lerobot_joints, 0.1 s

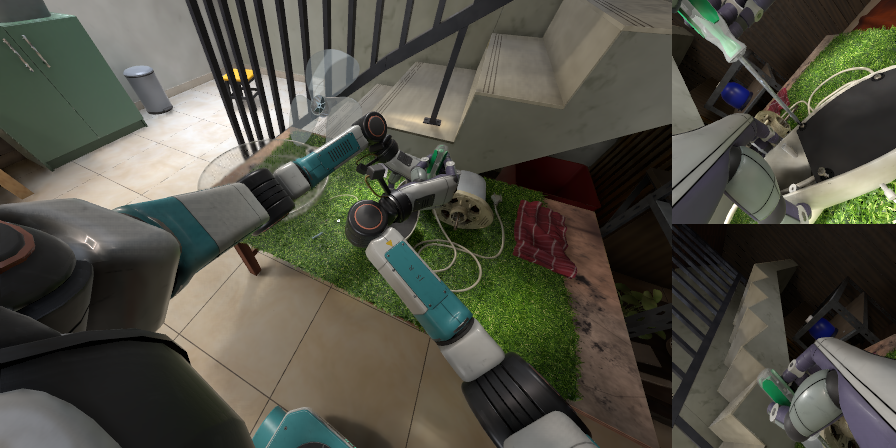R joints 50 -3 -66 89 -65 -93 160, 628 81 268, 97 22 5, 21 -97 14, 10, tips 15 33 122, 22 59 122, 4 56 121, -12 57 119, -27 56 107. L joints 62 24 -33 61 81 -72 -75, 697 131 94, 20 -15 -97, -13 97 -18, 71, tips 15 -7 122, 21 -96 121, 3 -89 123, -13 -87 119, -28 -88 105. Torso joints 185. Camera 174 42 544, 53 35 -77, 55 -84 0
{"right_j1.pos": 50.1, "right_j2.pos": -2.7, "right_j3.pos": -66.3, "right_j4.pos": 88.7, "right_j5.pos": -65.1, "right_j6.pos": -93.5, "right_j7.pos": 160.1, "right_grip.pos": 11, "right_thumb_x.pos": 15.4, "right_thumb_y.pos": 32.5, "right_thumb_z.pos": 121.5, "right_index_x.pos": 22.0, "right_index_y.pos": 59.5, "right_index_z.pos": 122.2, "right_middle_x.pos": 3.6, "right_middle_y.pos": 56.0, "right_middle_z.pos": 120.8, "right_ring_x.pos": -12.2, "right_ring_y.pos": 56.8, "right_ring_z.pos": 119.3, "right_little_x.pos": -27.5, "right_little_y.pos": 55.7, "right_little_z.pos": 107.3, "left_j1.pos": 62.1, "left_j2.pos": 24.1, "left_j3.pos": -33.0, "left_j4.pos": 60.9, "left_j5.pos": 81.3, "left_j6.pos": -71.7, "left_j7.pos": -75.3, "left_grip.pos": 76, "left_thumb_x.pos": 14.9, "left_thumb_y.pos": -6.5, "left_thumb_z.pos": 122.5, "left_index_x.pos": 21.1, "left_index_y.pos": -95.8, "left_index_z.pos": 121.2, "left_middle_x.pos": 3.5, "left_middle_y.pos": -88.8, "left_middle_z.pos": 123.4, "left_ring_x.pos": -12.6, "left_ring_y.pos": -86.6, "left_ring_z.pos": 119.5, "left_little_x.pos": -27.6, "left_little_y.pos": -88.0, "left_little_z.pos": 104.6, "t1.pos": 185.1}

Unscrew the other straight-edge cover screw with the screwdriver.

{"right_j1.pos": 50.3, "right_j2.pos": 4.8, "right_j3.pos": -67.6, "right_j4.pos": 96.1, "right_j5.pos": -59.3, "right_j6.pos": -84.3, "right_j7.pos": 159.0, "right_grip.pos": 0, "right_thumb_x.pos": 14.4, "right_thumb_y.pos": 61.5, "right_thumb_z.pos": 107.5, "right_index_x.pos": 20.7, "right_index_y.pos": 46.3, "right_index_z.pos": 118.0, "right_middle_x.pos": 4.6, "right_middle_y.pos": 45.2, "right_middle_z.pos": 115.0, "right_ring_x.pos": -11.6, "right_ring_y.pos": 51.6, "right_ring_z.pos": 117.3, "right_little_x.pos": -27.4, "right_little_y.pos": 55.6, "right_little_z.pos": 107.6, "left_j1.pos": 62.1, "left_j2.pos": 24.1, "left_j3.pos": -32.9, "left_j4.pos": 60.8, "left_j5.pos": 81.4, "left_j6.pos": -71.6, "left_j7.pos": -75.4, "left_grip.pos": 60, "left_thumb_x.pos": 16.4, "left_thumb_y.pos": -20.4, "left_thumb_z.pos": 122.0, "left_index_x.pos": 21.4, "left_index_y.pos": -90.9, "left_index_z.pos": 122.2, "left_middle_x.pos": 3.8, "left_middle_y.pos": -81.3, "left_middle_z.pos": 122.9, "left_ring_x.pos": -12.6, "left_ring_y.pos": -85.3, "left_ring_z.pos": 119.6, "left_little_x.pos": -27.6, "left_little_y.pos": -88.1, "left_little_z.pos": 104.9, "t1.pos": 184.8}
